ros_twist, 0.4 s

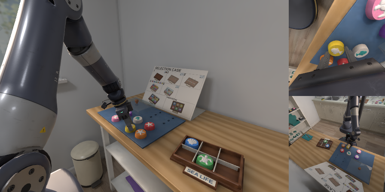R 457 207 36, 26 -18 -95, 56 83 0, 49. Base. Camera 142 -275 388, 61 72 -33, 75 -66 -3

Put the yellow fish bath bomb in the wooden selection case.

twist: {linear: {x: 0.000, y: -0.003, z: 0.028}, angular: {x: 0.00, y: 0.00, z: 0.00}}
gripper: {position: 0.043}
cmd_vel: {linear: {x: 0.000, y: 0.000}, angular: {z: 0.000}}
